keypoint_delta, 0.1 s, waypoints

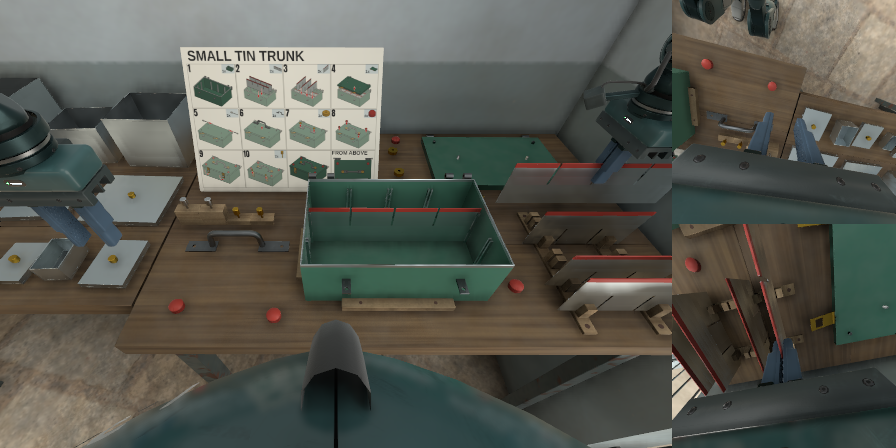R 472 344 427, 1 100 0, 0 0 100, 2. L -308 295 246, 0 100 0, -100 0 0, 30. Base. Head 0 48. Camera 1285, 0 74 67, 100 0 0

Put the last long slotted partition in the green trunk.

R496473499500500504500500495 L500500499 B500500500 E500500
